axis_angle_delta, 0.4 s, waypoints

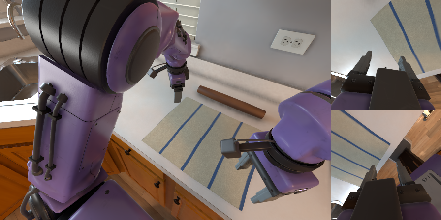R 317 -33 173, 0 0 -100, -71 -70 0, 58. L 523 309 127, 16 8 -98, -68 -71 -17, 79. Base. Camera 114 49 508, 56 43 -71, 61 -79 0

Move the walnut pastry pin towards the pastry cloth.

right position: 1.3 -3.2 -3.5; rotation: -0.02 -0.01 -1.00 22.6; gripper: 4.9
left position: 9.7 -9.2 -2.3; rotation: 0.17 -0.19 -0.97 22.8; gripper: 7.4
base: 0.0 0.0 0.0
